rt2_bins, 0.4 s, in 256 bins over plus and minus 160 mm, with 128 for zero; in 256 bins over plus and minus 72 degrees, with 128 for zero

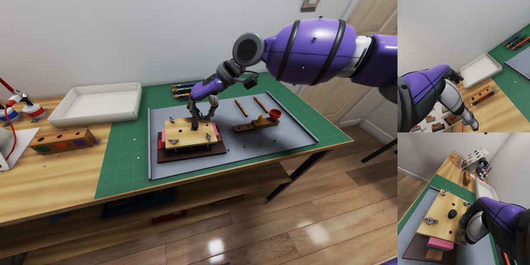R 520 -118 106, 0 0 -100, 31 95 0, 22, tips 14 29 125, 21 66 126, 4 65 126, -13 66 122. L 477 353 328, 0 0 -100, -100 0 0, 96, tips 15 12 123, 21 -106 124, 4 -106 125, -13 -107 122. Base. Head -14 48. Camera 178 -19 419, 65 -16 -74, -24 -97 0

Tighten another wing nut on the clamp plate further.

0 128 128 146 128 128 128 199 128 128 128 128 128 128 128 128 128 128 128 128 128 128 128 128 128 128 0 128 128 128 128 128 128 128 128 128 128 128 128 128 128 128 128 128
